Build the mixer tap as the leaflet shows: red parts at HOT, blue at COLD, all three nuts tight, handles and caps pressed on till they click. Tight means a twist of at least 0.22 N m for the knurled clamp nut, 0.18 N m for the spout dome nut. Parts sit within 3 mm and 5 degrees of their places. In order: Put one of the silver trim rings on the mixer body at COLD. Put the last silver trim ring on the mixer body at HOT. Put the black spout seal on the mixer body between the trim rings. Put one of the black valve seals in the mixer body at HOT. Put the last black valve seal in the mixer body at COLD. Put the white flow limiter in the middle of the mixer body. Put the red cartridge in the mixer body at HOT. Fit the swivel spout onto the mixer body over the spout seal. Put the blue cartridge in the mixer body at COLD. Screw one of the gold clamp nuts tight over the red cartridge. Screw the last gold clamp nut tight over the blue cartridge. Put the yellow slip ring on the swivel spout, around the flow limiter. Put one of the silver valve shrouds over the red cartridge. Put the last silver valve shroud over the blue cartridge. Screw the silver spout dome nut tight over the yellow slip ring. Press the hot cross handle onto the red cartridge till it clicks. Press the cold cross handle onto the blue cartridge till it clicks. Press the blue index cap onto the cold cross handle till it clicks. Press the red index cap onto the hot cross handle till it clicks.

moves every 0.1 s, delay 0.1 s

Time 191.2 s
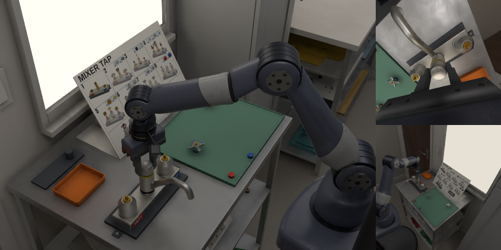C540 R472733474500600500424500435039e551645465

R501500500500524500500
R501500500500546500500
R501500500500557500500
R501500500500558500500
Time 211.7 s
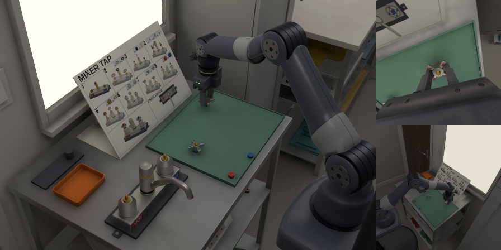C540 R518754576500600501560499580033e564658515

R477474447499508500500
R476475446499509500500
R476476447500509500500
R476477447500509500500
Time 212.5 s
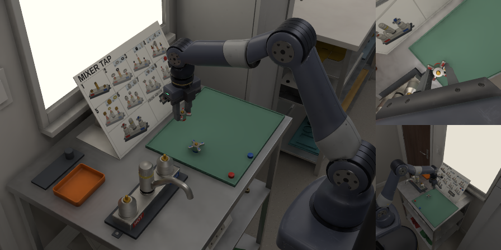C540 R496733530500600501579499561033e562642488

R476483446499509500500
R475484446499509500500
R474485444499509500500
R475487444500509501500
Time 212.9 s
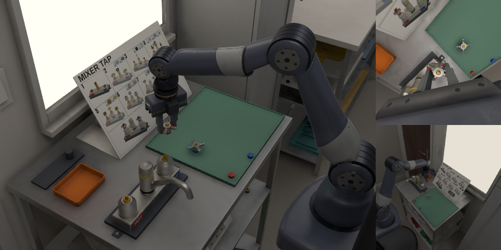C540 R484726506500600501587500550033e559641477

R475489445500509501500
R475491444499509500500
R475496445499509500500
R475502444500510501500
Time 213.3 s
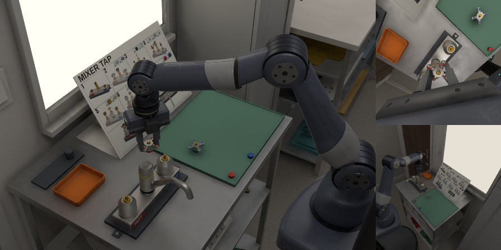C540 R473721481500600501593500537033e554643468

R477509447500509501500
R481517458499507500500
R486524471499505500500
R493524484500503501500
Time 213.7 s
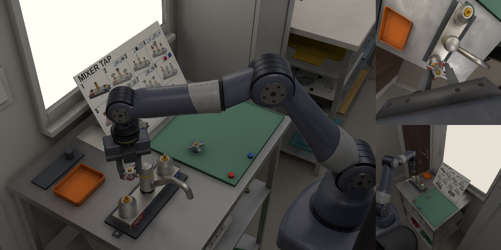C540 R462725459500600501597500525033e545650459

R498518493500501501500
R501509499
hold
R501499501
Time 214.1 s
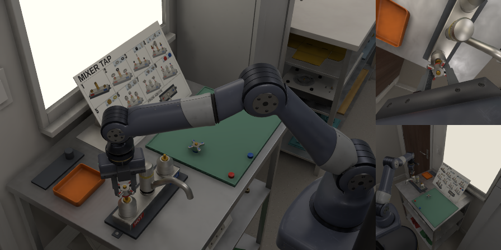C540 R460733454499600501598500522033e542653456

hold
hold
R502501500
R502504501
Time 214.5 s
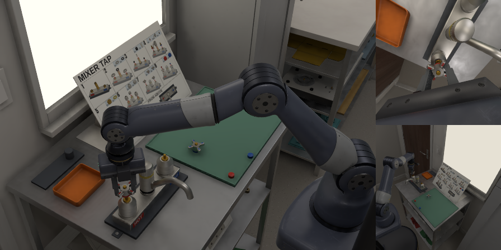C540 R459734454499600500598501522033e541653457

R501506501
R501507501
R501506500
R501506500
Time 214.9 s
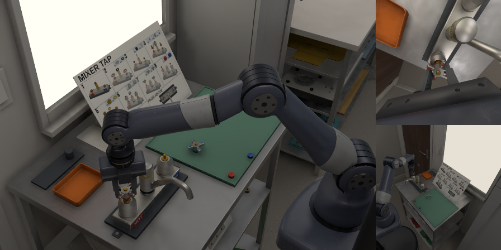C540 R460737455500600501598500522033e541654457

R501505500
R501505500
R501505500
R501508500
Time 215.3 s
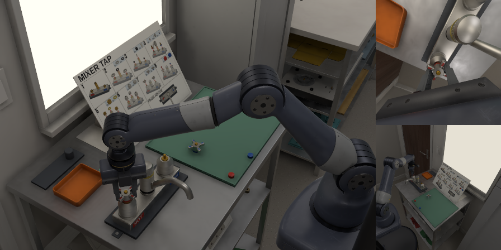C540 R460739455499600500598501522033e540654457

R501510500
R501513500
R501514500
R501515500
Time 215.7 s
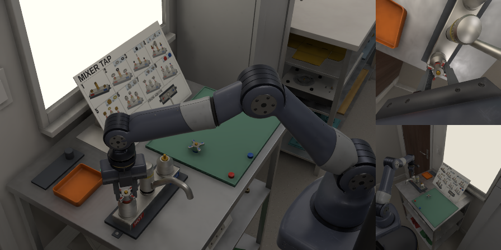C540 R460739455499600500598501522033e540654457

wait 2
R501506500
R501499500500500500500
R501497500
hold
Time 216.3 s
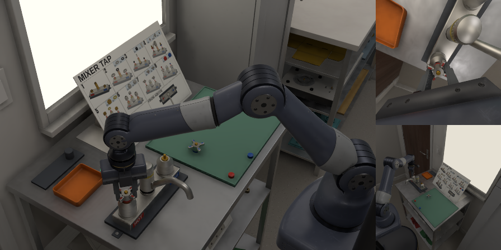C540 R460739455499600500598501522033e541654457

hold
R501497500500501500513
hold
R501497500500500500500
hold
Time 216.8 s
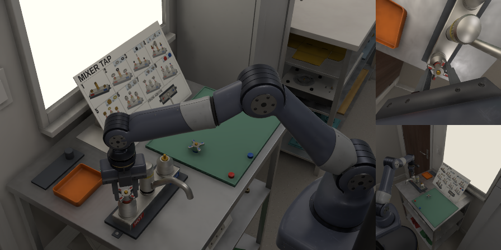C540 R460738455499600500598501521042e541654457

R502493501
R503479503500499500500
R509467512500495500500
R519463526500490500500
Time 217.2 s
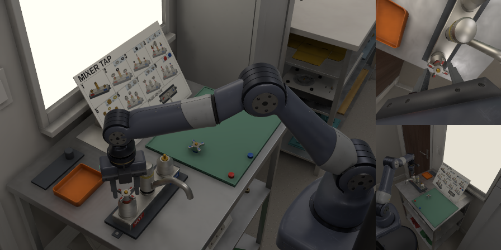C540 R460734455499600500597501522046e542653457

R528468539500486500503
R534482547500482500500
R536496550500480499500
R536505551500480499500
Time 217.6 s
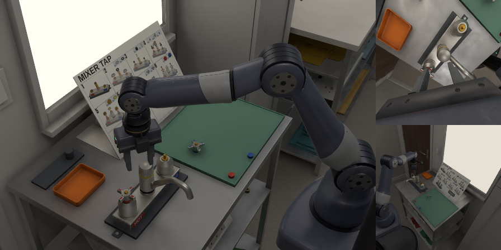C540 R473722473498600500589501545049e556641465

R536511551500480500500
R536515552501480500500
R535519550501480500500
R534523548500481499500
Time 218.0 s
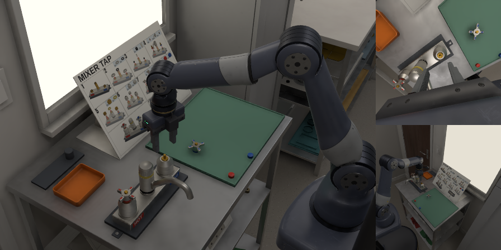C540 R486727493498600500574501567049e563637471

R533526547500482499500
R532529546501482500500
R529531540501484500500
R524531533500487500500
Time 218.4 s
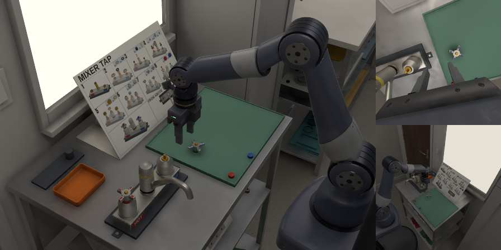C540 R500738513499600500553500585049e566637480

R516526523500491500500
R510522513501495500500
R505514506501497500500
R502505502
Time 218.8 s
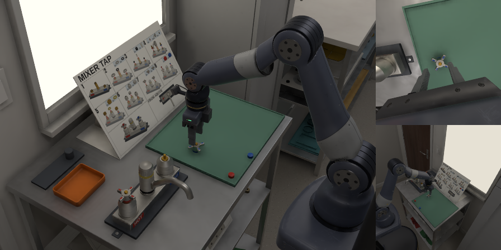C540 R508750524499600500540500592049e564640487

R501500500
hold
hold
R501506500
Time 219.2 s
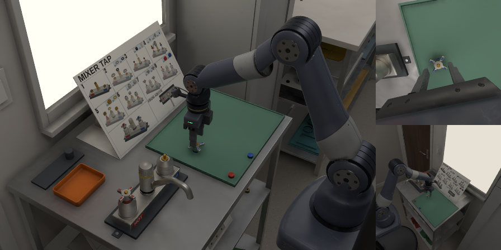C540 R508752524499600501539500592049e564641488

R501512500
R501515500
R501516500
R501513500
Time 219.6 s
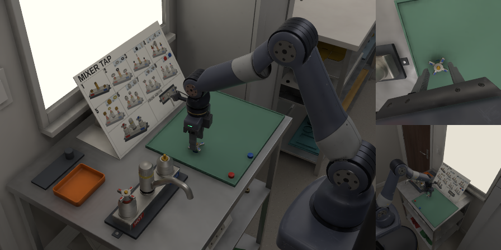C540 R508757524499600501539500592049e561643489

R501509500
hold
hold
R501499500500500500468
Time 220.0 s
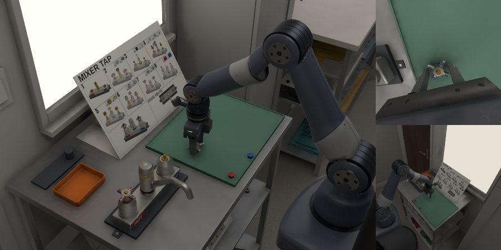C540 R508760524499600501539500592049e560644490

hold
hold
hold
hold
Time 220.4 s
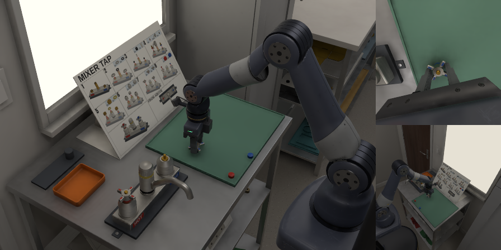C540 R508760524499600501539500592033e560644490

hold
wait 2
R496485494500497500500
R490470486500493500500
R482459475500486500500
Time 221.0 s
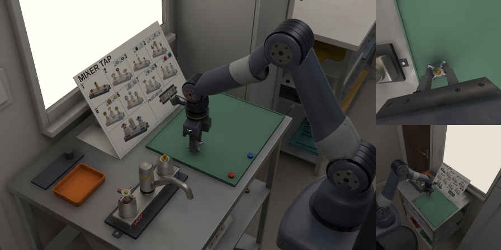C540 R506754522499600501534500594033e562642487

R475456466500480500500
R470458460500477500500
R468462458500476500500
R470470461499477500500
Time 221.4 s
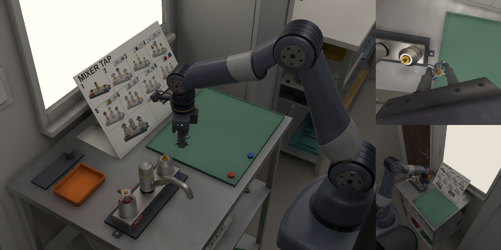C540 R493736505499600501502499600033e563638477

R475480466499480500500
R482494476499485500500
R490505486500491501500
R496506494
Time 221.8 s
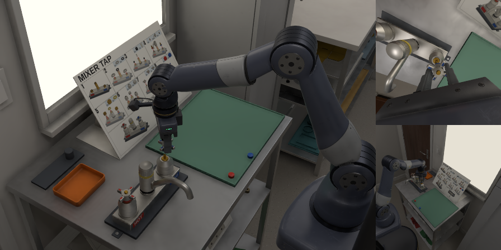C540 R485733494499600500478499598033e559640473

hold
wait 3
R501499501
R501499502
hold
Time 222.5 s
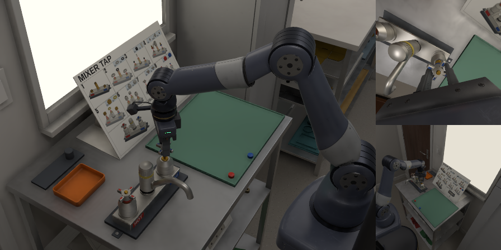C540 R484733494499600501478499598033e559640473

hold
R502499500
hold
R501500500
R501502500
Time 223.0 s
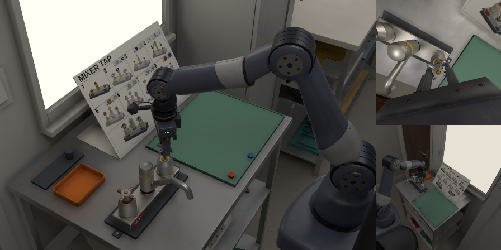C540 R484733494499600501478499598033e559640473

R501505500
R501507500
R501507500
R502506500
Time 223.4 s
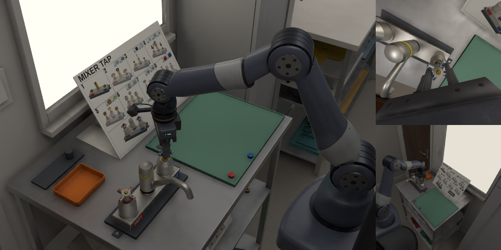C540 R484736494499600500478499598033e558641473

R502506500
R502505501
R502505501
R502506501
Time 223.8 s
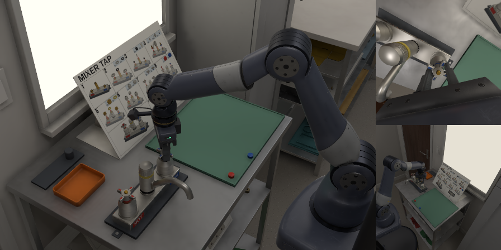C540 R484738494498600500478499598033e557641473

R502509501
R502512501
R502513501
R502514501500500499500
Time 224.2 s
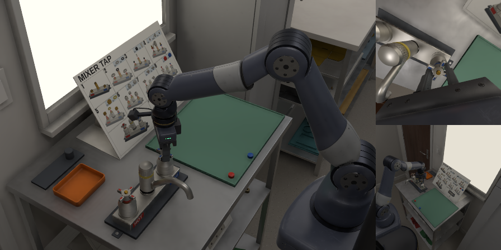C540 R484739494498600500478499598033e557641473

R502515501
hold
hold
R502506501
R502499501500500500500
